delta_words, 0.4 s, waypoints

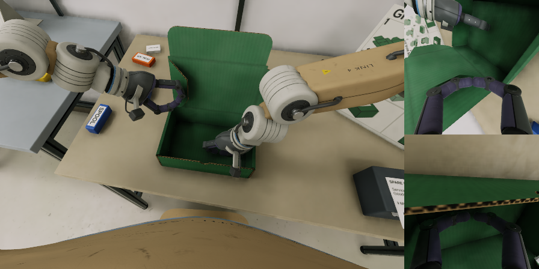R 47 521 238, -29 94 18, -95 -31 9, 5, tips 0 -11 129, 0 11 131. L -56 390 324, 75 64 18, -62 77 -15, 0, tips 0 8 129, 0 -5 130. Base. Head 4 60. Camera 1327, 0 87 50, 100 0 0

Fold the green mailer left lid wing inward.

R left 1 down 10 near 1 tipleft 2 open 6t500494505i500500500 L left 34 down 1 near 16 tipaway 0t500498498i500503497 B500500500
